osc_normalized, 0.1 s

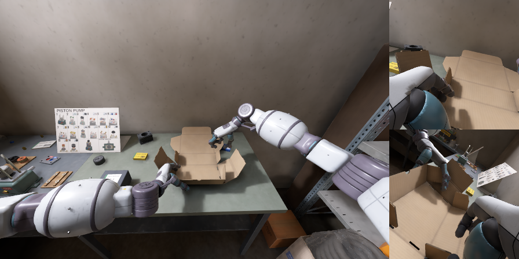R 803 -148 112, -1 7 -100, -4 100 7, 20, tips 24 30 133, 25 86 135, 8 54 93. L 637 66 64, 35 -58 -74, -89 -45 -7, 112, tips 21 8 153, 30 -124 155, 6 -124 155. Base. Head 0 33. Camera 215 0 622, 84 0 -54, 0 -100 0

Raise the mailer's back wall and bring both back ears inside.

[-0.003, -0.002, -0.073, 0.000, 0.000, 0.000, 0.66, 0.000, 0.000, 0.000, 0.000, 0.000, 0.000, 0.000, 0.000, 0.000, 0.000, 0.000, 0.000, 0.000, 0.000, 0.000, -0.87, 0.000, 0.000, 0.000, 0.000, 0.000, 0.000, 0.000, 0.000, 0.000, 0.000, 0.000, 0.000, 0.000, 0.000]
